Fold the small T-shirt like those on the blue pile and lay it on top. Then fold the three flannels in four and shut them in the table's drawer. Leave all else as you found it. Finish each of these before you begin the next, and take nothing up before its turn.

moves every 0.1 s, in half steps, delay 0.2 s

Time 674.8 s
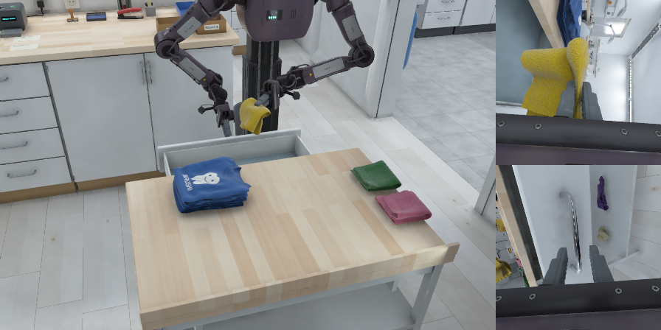C535 R483750662525551418486586549030e420663698 L510702639444511418490401494009e620676711

hold
L506498502
hold
hold
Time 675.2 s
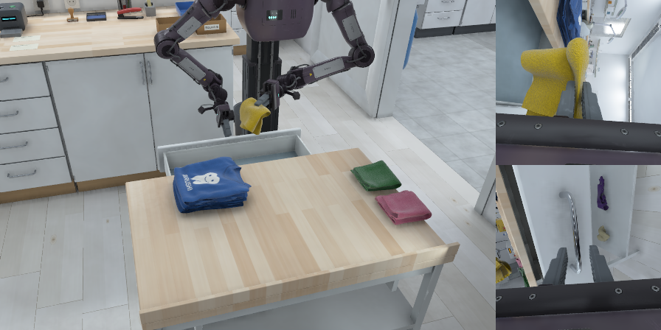C535 R483750662525551418486586549030e420663698 L510702639444511418490401494009e621676711

hold
hold
hold
R501498504498498499500 B502500499
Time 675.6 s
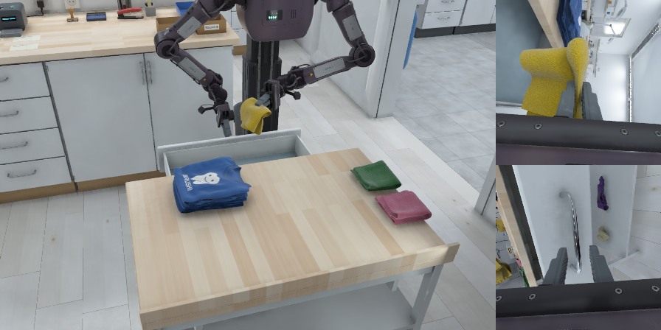C535 R483750662525551418486586549030e420663698 L511702639444511418490401494009e621676711

R502498507 B503500497
R504500507 B504499496
R504500509500498500500 B505499496
R503500511 B507499495
